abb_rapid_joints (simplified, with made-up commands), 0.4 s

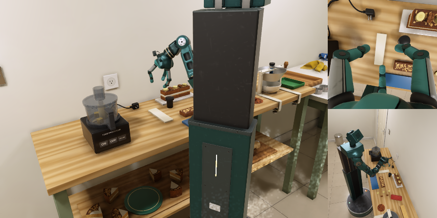R joints -69 24 129 38 -106 144, 167 425 190, 5 32 -95, 60 -77 -22, 68, tips 0 -42 152, 37 21 153, -37 21 152. Torso joints 716. Base. Camera -975 -237 619, 79 45 -41, 47 -88 -5
MoveAbsJ [-68.7,24.5,129.4,37.7,-106.0,144.1], v10, fine, tool0;
g_MoveTo 67.9;
Set_thumb [0.0,-42.0,152.3];
Set_index [36.6,21.1,152.7];
Set_middle [-36.8,21.3,152.5];
Set_torso [715.6];
Set_base [0.0,0.0,0.0];

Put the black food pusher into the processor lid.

MoveAbsJ [-60.6,29.5,109.9,36.1,-107.9,141.2], v300, fine, tool0;
g_MoveTo 68.1;
Set_thumb [0.0,-42.0,152.9];
Set_index [36.3,21.2,152.7];
Set_middle [-36.8,21.3,152.7];
